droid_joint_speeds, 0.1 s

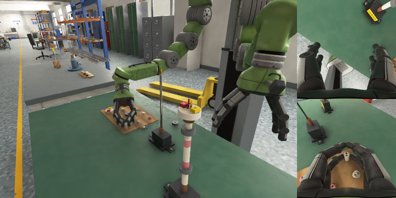R joints -18 34 14 42 77 -80 38, 637 183 39, 13 84 -53, 99 -16 0, 0, tips 18 -7 147, 18 5 147, -18 14 146, -18 -13 147. L joints 50 -17 94 47 118 157 -148, 376 509 156, 15 3 -99, 82 -56 11, 126, tips 18 74 147, 18 -74 147, -18 -74 147, -18 74 147. Torso joints 610. Base. Camera 718 784 404, -27 -87 -41, -95 31 -4

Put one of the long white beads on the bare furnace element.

[-0.01, -0.18, 0.26, 0.21, -0.02, -0.20, 0.33, 1.00, 0.000, 0.000, 0.000, 0.000, 0.000, 0.000, 0.000, 0.000, 0.000, 0.000, 0.000, 0.000, 0.00, 0.00, 0.00, 0.00, 0.00, 0.00, 0.00, 0.00, 0.000, 0.000, 0.000, 0.000, 0.000, 0.000, 0.000, 0.000, 0.000, 0.000, 0.000, 0.000, 0.000, 0.000, 0.000, 0.00]
